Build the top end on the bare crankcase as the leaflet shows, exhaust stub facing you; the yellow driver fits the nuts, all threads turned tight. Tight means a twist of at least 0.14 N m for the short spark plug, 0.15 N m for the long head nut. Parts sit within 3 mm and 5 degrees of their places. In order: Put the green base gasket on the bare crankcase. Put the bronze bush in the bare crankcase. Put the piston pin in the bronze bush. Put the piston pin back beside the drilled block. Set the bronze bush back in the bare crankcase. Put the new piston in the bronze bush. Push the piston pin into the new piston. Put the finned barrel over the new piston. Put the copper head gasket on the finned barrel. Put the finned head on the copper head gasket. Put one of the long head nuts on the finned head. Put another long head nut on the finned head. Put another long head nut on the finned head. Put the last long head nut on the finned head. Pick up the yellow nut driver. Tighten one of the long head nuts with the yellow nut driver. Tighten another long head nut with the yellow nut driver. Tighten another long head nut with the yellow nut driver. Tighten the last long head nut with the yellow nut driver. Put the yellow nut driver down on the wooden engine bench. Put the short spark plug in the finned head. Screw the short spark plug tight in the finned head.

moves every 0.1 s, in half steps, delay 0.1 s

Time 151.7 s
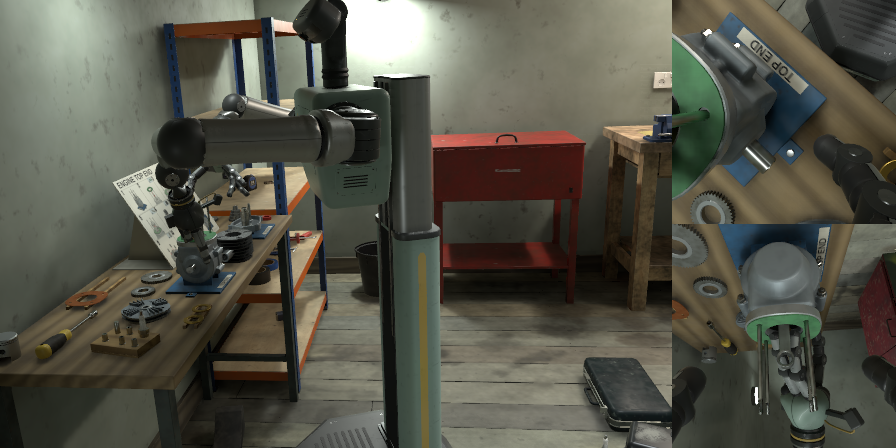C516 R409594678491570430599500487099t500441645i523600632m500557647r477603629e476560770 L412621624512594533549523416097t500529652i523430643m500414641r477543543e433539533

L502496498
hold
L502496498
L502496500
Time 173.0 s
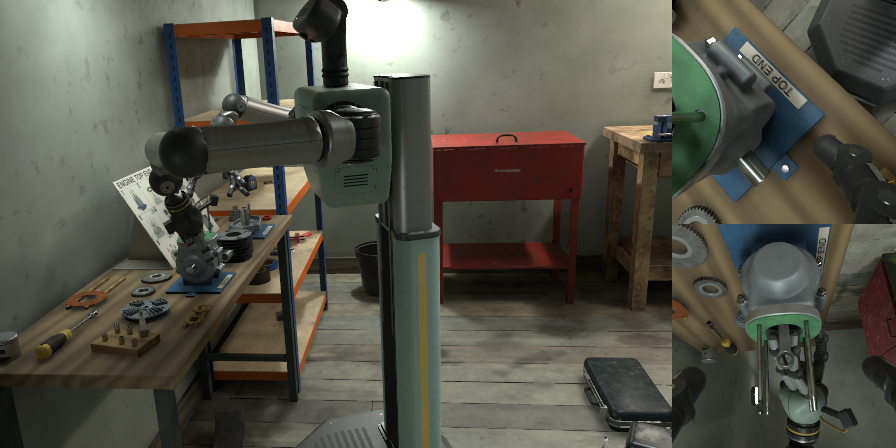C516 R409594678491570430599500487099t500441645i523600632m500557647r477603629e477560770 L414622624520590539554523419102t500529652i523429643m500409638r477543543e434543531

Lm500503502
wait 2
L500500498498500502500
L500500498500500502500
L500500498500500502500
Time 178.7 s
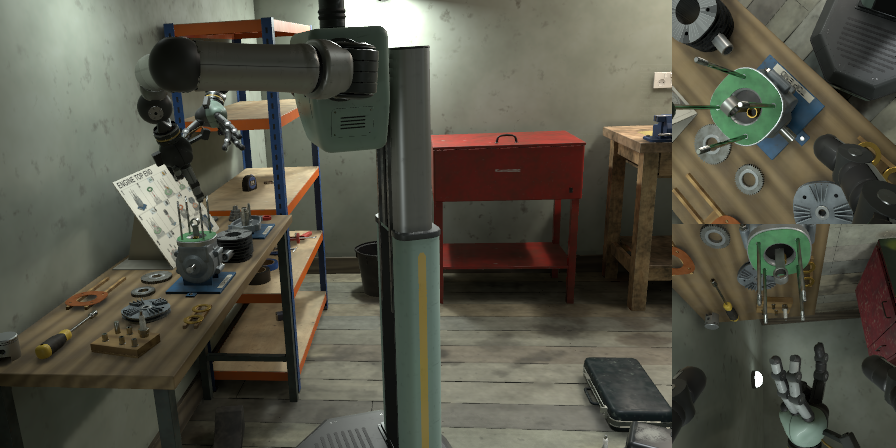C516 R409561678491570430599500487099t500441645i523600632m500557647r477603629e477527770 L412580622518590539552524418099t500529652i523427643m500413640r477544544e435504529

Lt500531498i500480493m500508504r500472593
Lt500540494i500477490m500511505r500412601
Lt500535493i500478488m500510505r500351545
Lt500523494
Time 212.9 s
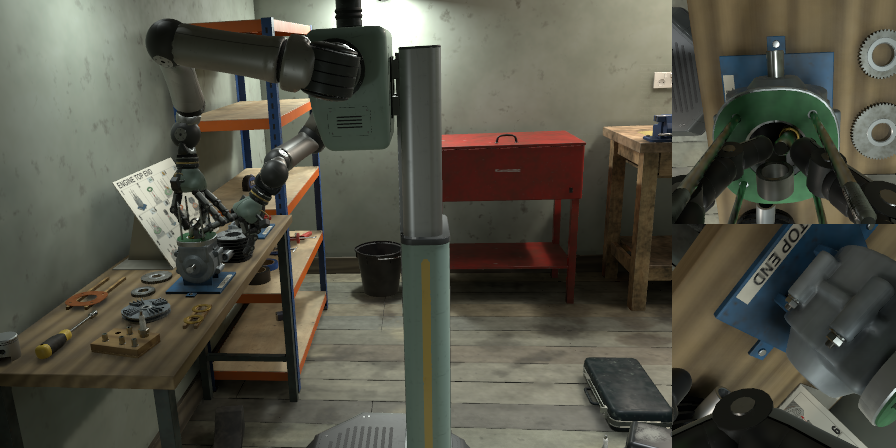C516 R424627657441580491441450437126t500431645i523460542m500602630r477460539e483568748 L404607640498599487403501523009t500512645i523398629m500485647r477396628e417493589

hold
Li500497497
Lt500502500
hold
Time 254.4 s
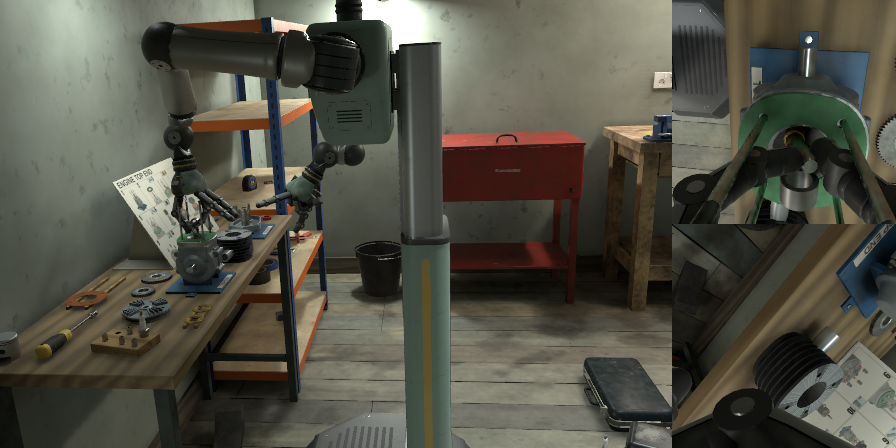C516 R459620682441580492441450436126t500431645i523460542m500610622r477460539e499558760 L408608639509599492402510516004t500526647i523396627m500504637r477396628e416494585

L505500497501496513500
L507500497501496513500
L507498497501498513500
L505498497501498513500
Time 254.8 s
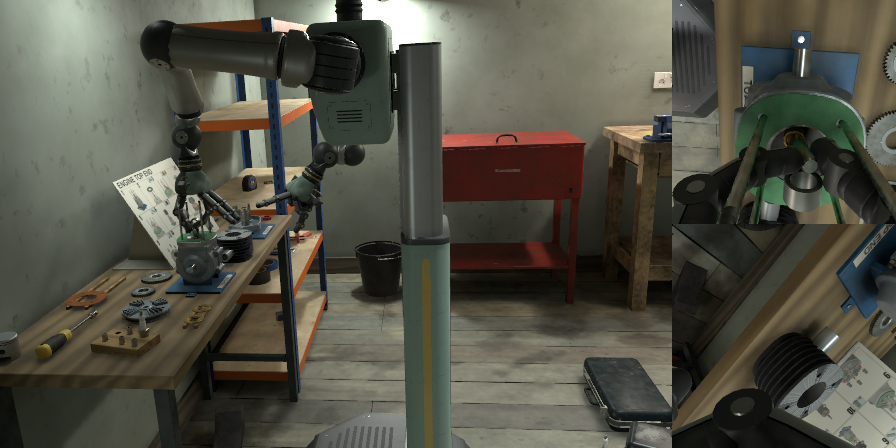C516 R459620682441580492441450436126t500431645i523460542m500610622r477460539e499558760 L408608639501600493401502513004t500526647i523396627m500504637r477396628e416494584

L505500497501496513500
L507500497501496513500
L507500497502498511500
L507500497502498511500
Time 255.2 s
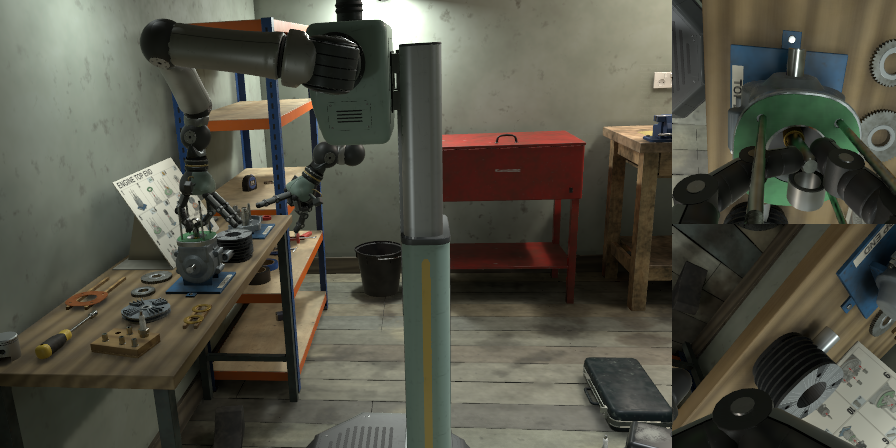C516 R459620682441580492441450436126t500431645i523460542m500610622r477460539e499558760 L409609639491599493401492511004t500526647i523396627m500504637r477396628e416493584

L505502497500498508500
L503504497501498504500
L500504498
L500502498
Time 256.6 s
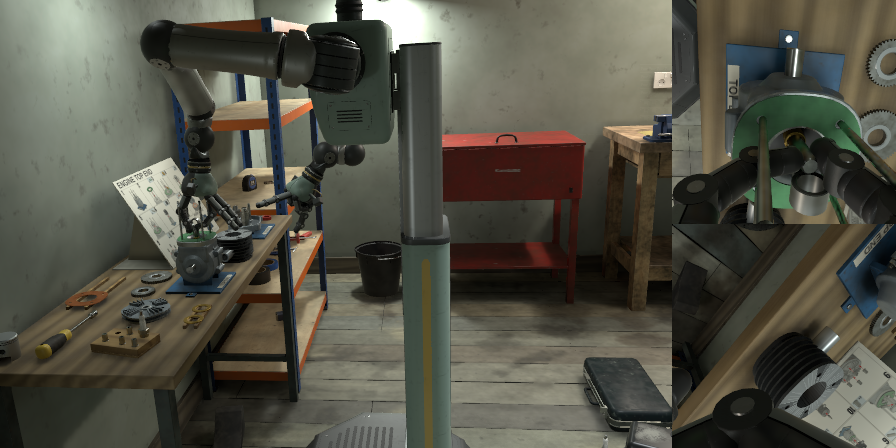C516 R459620682441580492441450436126t500431645i523460542m500610622r477460539e499558760 L409609639492599494401493511004t500526647i523396627m500504637r477396628e415494583

L498496498499504487500
L498496500499502487500
L498496500500502490500
L498496498500502490500
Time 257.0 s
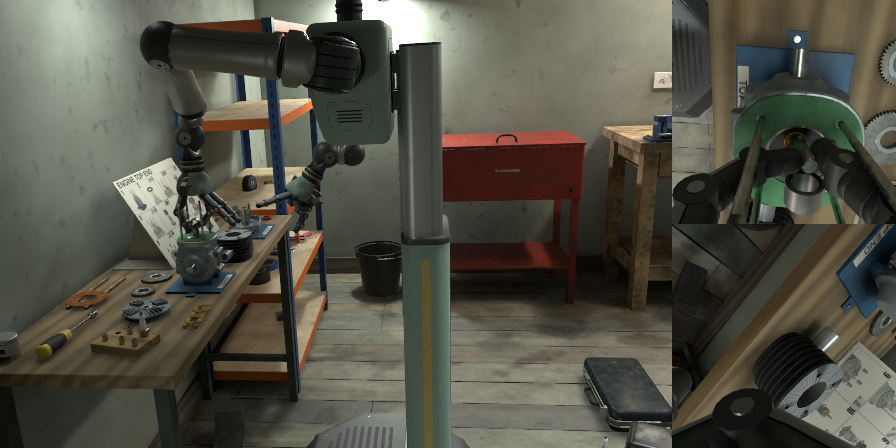C516 R459620682441580492441450436126t500431645i523460542m500610622r477460539e499558760 L408609639501600493401502513004t500526647i523396627m500504637r477396628e415495583

L498498498499502487500
L498498500499502487500
L498498500501500488500
L498498498500500490500
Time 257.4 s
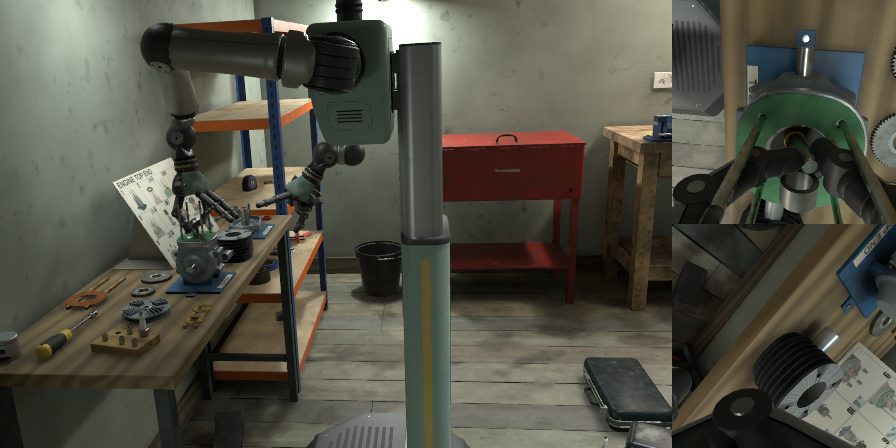C516 R459620682441580492441450436126t500431645i523460542m500610622r477460539e499558760 L407609639510599492402511514004t500526647i523396627m500504637r477396628e415496584

L499498496499500494500e502498511
hold
hold
hold
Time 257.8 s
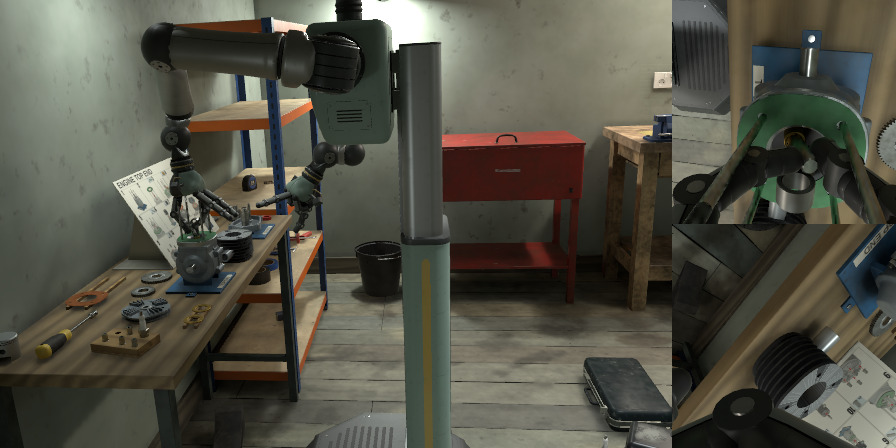C516 R459620682441580492441450436126t500431645i523460542m500610622r477460539e499558760 L407609639513599492402514514004t500526647i523396627m500504637r477396628e415495585

hold
hold
L502498498500500502500
L504498499501500504500
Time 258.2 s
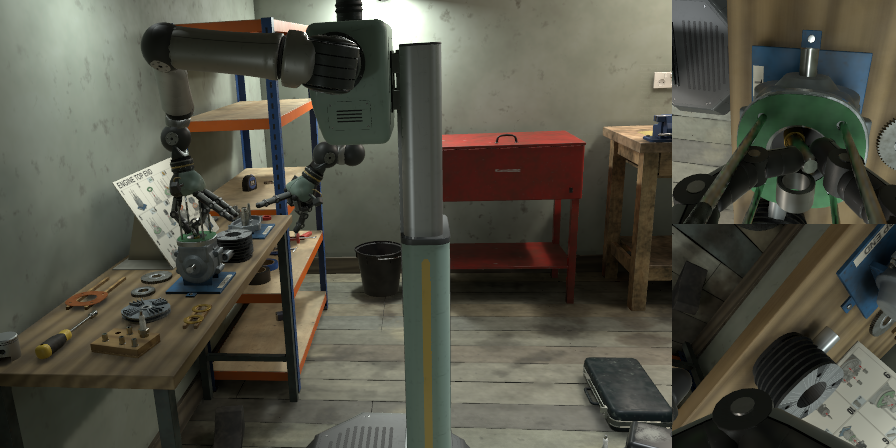C516 R459620682441580492441450436126t500431645i523460542m500610622r477460539e499558760 L407609639512599492402514514004t500526647i523396627m500504637r477396628e415495585

L505498497502498509500
L505498497501498513500
L507500497501498513500
L506500499501498513500
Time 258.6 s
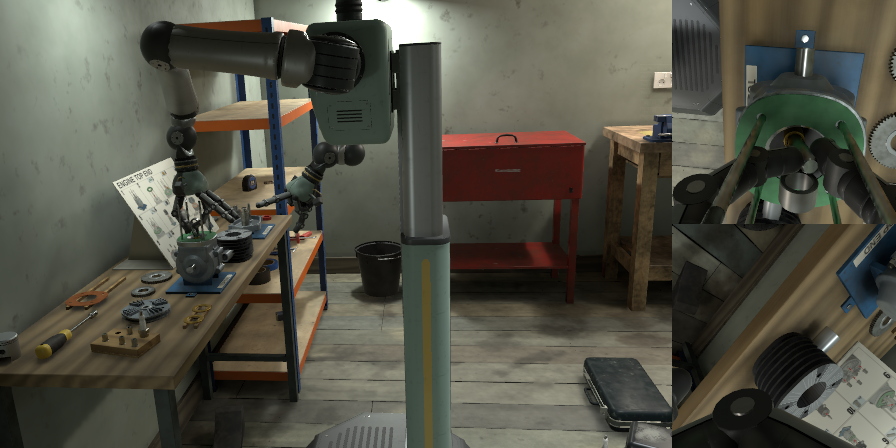C516 R459620682441580492441450436126t500431645i523460542m500610622r477460539e499558760 L408609639505600493401506513004t500526647i523396627m500504637r477396628e415494584

L504500499501498513500
L507500497501498513500
L507500497501498513500
L507500497501498513500
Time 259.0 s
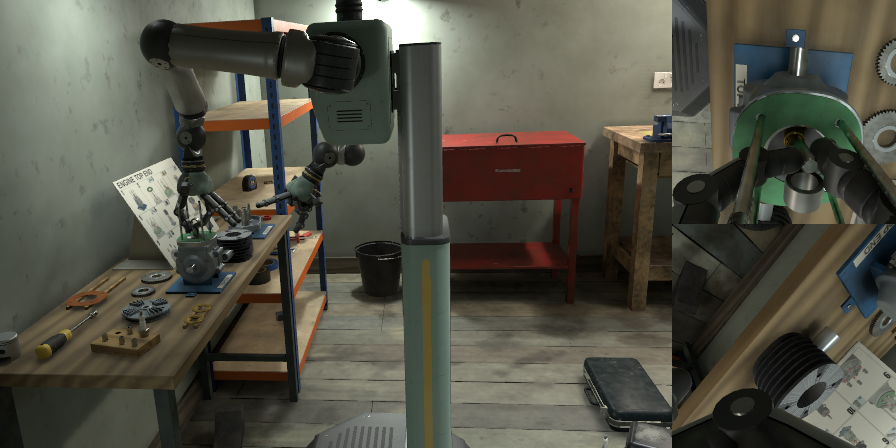C516 R459620682441580492441450436126t500431645i523460542m500610622r477460539e499558760 L408609639495600494401496512004t500526647i523396627m500504637r477396628e416494583

L507500497501498513500
L505500497501498513500
L505502497500498510500
L507504497500498510500
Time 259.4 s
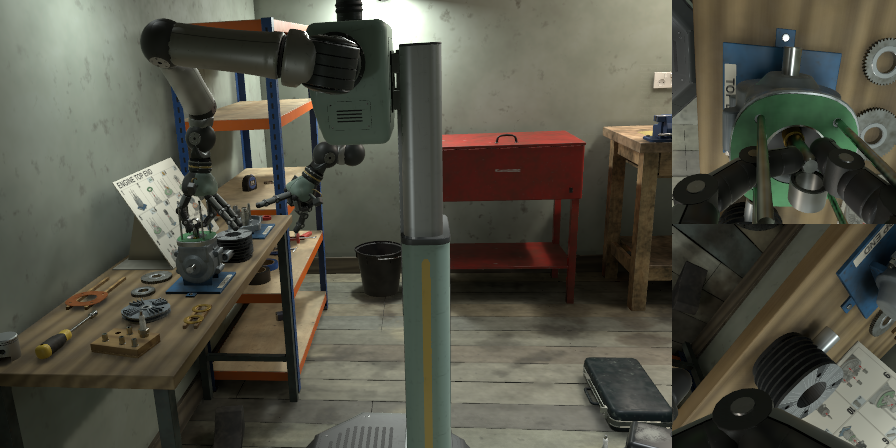C516 R459620682441580492441450436126t500431645i523460542m500610622r477460539e499558760 L409609639487599494401487510004t500526647i523396627m500504637r477396628e416493584

L505504497
L502502498
hold
hold
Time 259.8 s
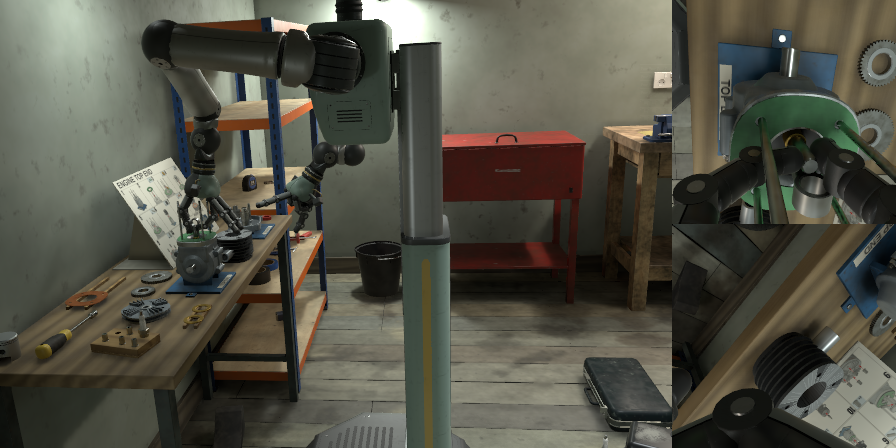C516 R459620682441580492441450436126t500431645i523460542m500610622r477460539e499558760 L409610639484599494402485509004t500526647i523396627m500504637r477396628e416494585

hold
L500498498
L500498498501500496500
L500498498499502494500
L498496498500504492500
L498496498500502490500
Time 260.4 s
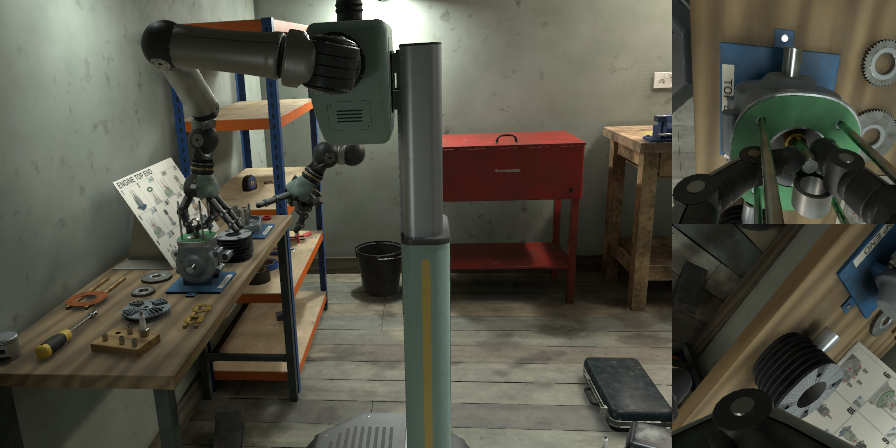C516 R459620682441580492441450436126t500431645i523460542m500610622r477460539e499558760 L409610639487599494401488511004t500526647i523396627m500504637r477396628e416494584

L498496498500502490500
L498498498498502489500
L498498498498502489500
L498496498500502490500
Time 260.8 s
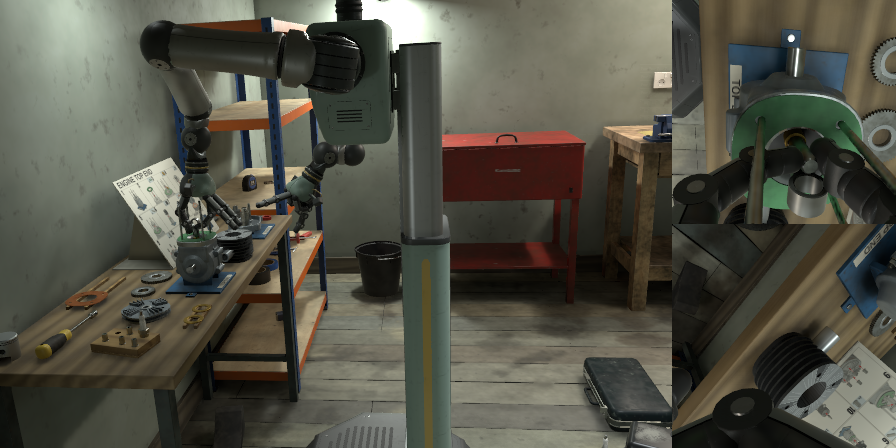C516 R459620682441580492441450436126t500431645i523460542m500610622r477460539e499558760 L408610639495600493401496512004t500526647i523396627m500504637r477396628e415494584

L500496498500502490500
L500498498500502492500
L500498498500502492500
L500498498500500490500
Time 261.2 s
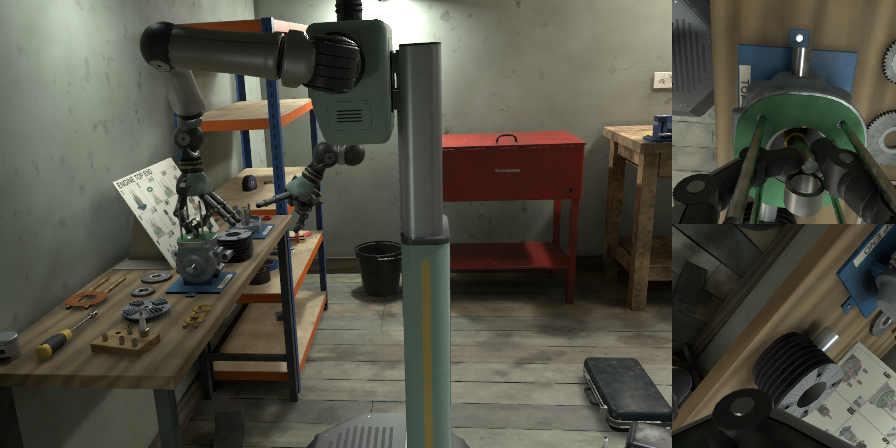C516 R459620682441580492441450436126t500431645i523460542m500610622r477460539e499558760 L408609639502600493401503514004t500526647i523396627m500504637r477396628e415495583

L500498498500502490500
L500498498500502490500
L500498498500500490500
L500498498500500490500
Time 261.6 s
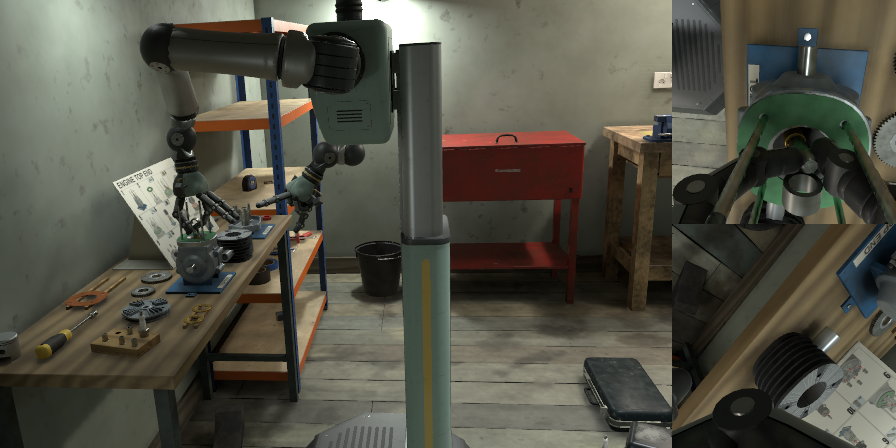C516 R459620682441580492441450436126t500431645i523460542m500610622r477460539e499558760 L408609639510599493402511515004t500526647i523396627m500504637r477396628e415496584

L503496497500500490500
L503498497500500492500
L503498497499500494500
hold
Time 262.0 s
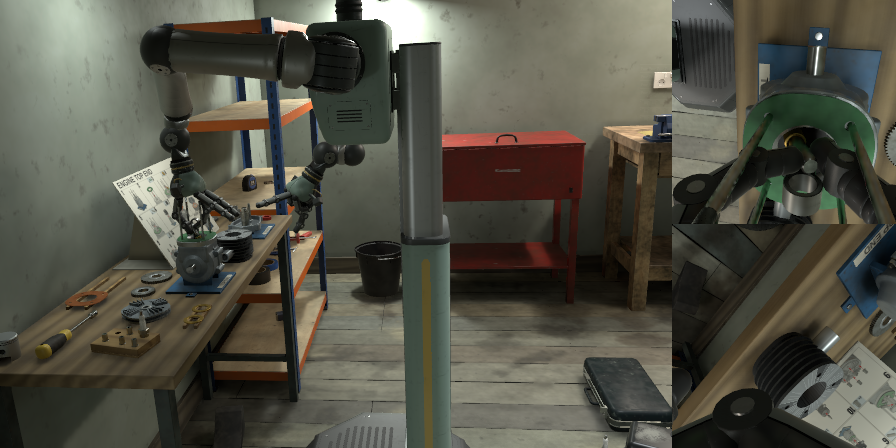C516 R459620682441580492441450436126t500431645i523460542m500610622r477460539e499558760 L408609639517598493403518515004t500526647i523396627m500504637r477396628e415497584

hold
hold
hold
L500498498
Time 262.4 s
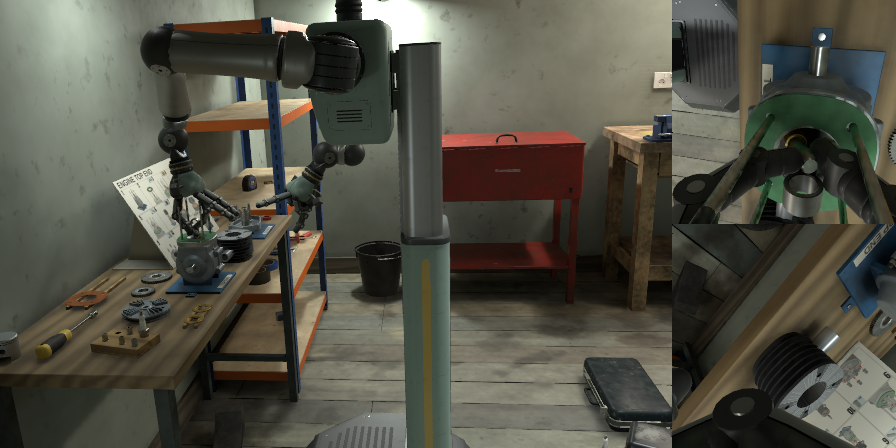C516 R459620682441580492441450436126t500431645i523460542m500610622r477460539e499558760 L408609639518598493403519514004t500526647i523396627m500504637r477396628e415497584

hold
hold
hold
L505498497
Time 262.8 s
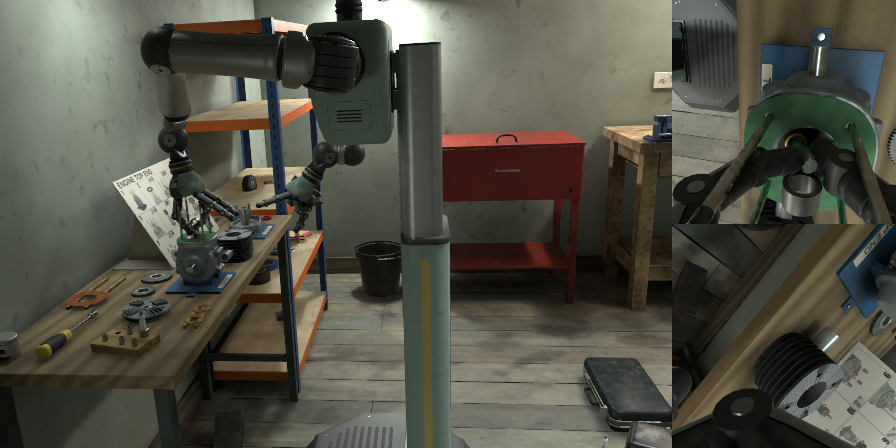C516 R459620682441580492441450436126t500431645i523460542m500610622r477460539e499558760 L408609639518598493403519514004t500526647i523396627m500504637r477396628e415497584

hold
hold
L503498497
hold
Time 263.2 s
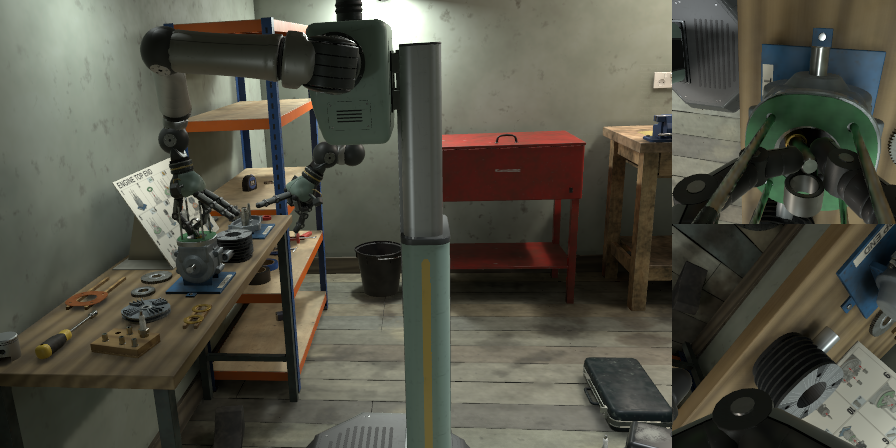C516 R459620682441580492441450436126t500431645i523460542m500610622r477460539e499558760 L408609639518598493403519514004t500526647i523396627m500504637r477396628e415497584

hold
hold
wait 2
L505498497
hold
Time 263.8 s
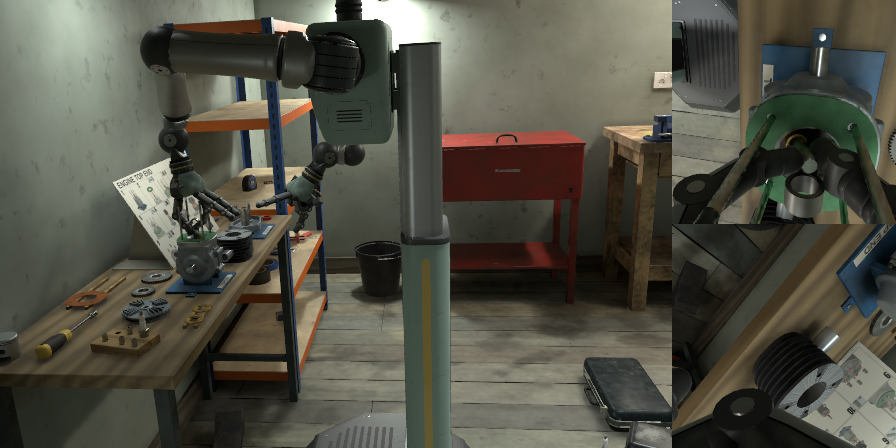C516 R459620682441580492441450436126t500431645i523460542m500610622r477460539e499558760 L408609639518598493403519514004t500526647i523396627m500504637r477396628e415497584

L503498497
hold
hold
hold
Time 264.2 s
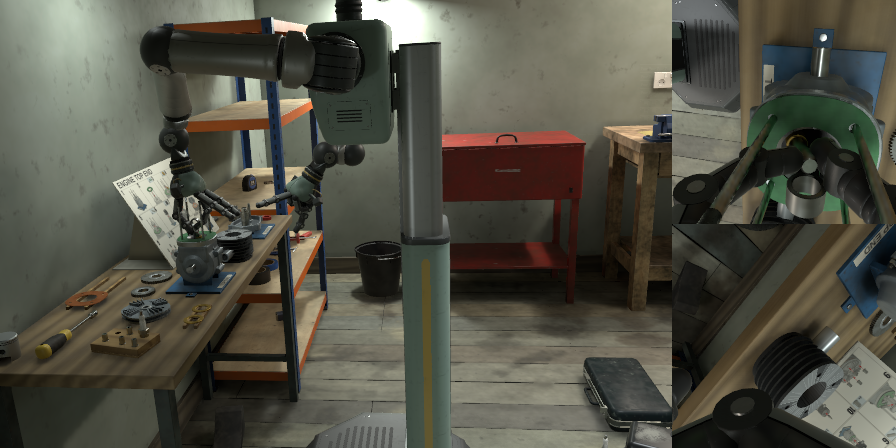C516 R459620682441580492441450436126t500431645i523460542m500610622r477460539e499558760 L409609639518598493403519514004t500526647i523396627m500504637r477396628e415497584

L500498498500500498500
L500496498
L500494498499500496500
L500494498499500496500
L500494498499500496500
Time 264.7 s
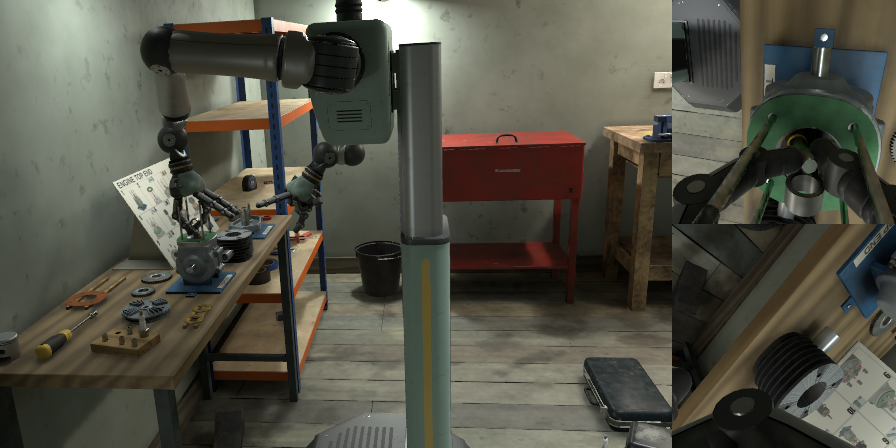C516 R459620682441580492441450436126t500431645i523460542m500610622r477460539e499558760 L408608639520598492403521514004t500526647i523396627m500504637r477396628e415497585

hold
L503496497500500498500
hold
hold
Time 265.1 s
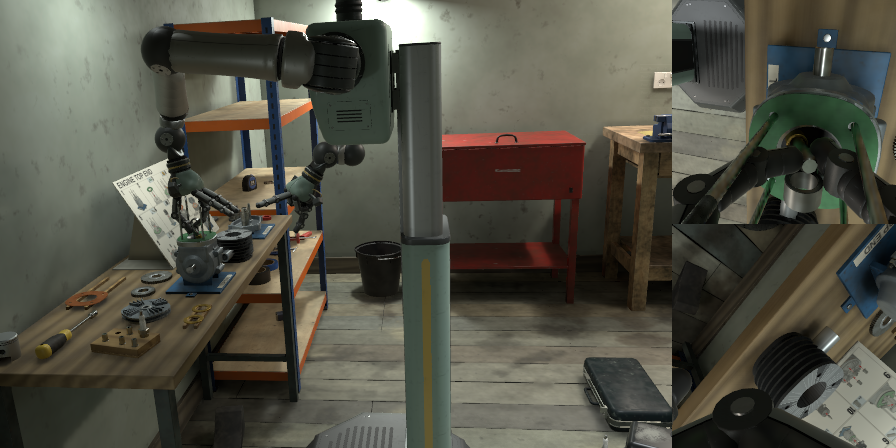C516 R459620682441580492441450436126t500431645i523460542m500610622r477460539e499558760 L408608639522597492404523514004t500526647i523396627m500504637r477396628e415497585

hold
L503496497
hold
L502494498
hold
